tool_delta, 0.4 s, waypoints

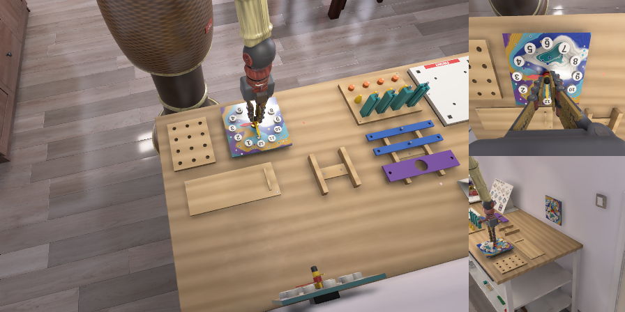R 49 801 551, 0 100 0, 97 0 25, 12. Base. Camera 884, -2 89 45, 100 3 0

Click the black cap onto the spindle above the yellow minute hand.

R500501501500500500511 B500500500
